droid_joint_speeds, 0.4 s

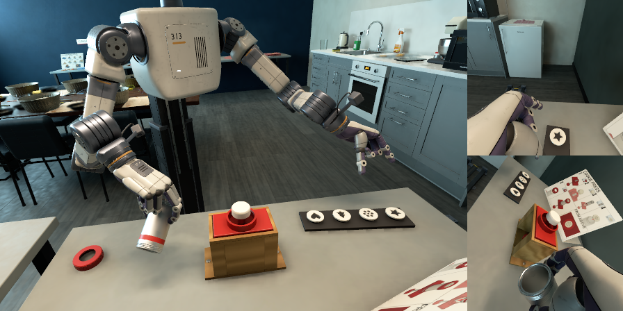R joints -6 24 17 126 45 -88 -29, 424 -318 148, 5 -7 -100, 84 54 0, 47, tips 15 16 124, 24 78 125, 6 79 125, -10 42 56, -22 41 51. L joints 43 21 -49 87 -5 -90 127, 686 191 169, 58 -16 -80, -26 -97 0, 72, tips 15 12 123, 15 -106 124, 6 -43 74, -10 -40 66, -21 -39 60. Torso joints 743. Base. Camera 874 -459 509, -69 56 -46, 66 75 -6

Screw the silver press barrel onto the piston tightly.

[0.46, -0.13, -0.01, -0.10, 0.04, -0.42, 0.68, 0.66, -0.001, -0.003, 0.002, 0.000, 0.000, 0.000, 0.002, 0.000, 0.002, 0.000, 0.000, 0.000, 0.000, 0.000, 0.000, 0.00, 0.00, 0.00, 0.00, 0.00, -0.01, 0.00, 0.26, 0.000, 0.000, 0.000, 0.000, 0.000, 0.000, 0.000, 0.000, 0.000, 0.000, 0.000, 0.000, 0.000, 0.000, 0.000, -0.002, 0.000, 0.000, 0.000]
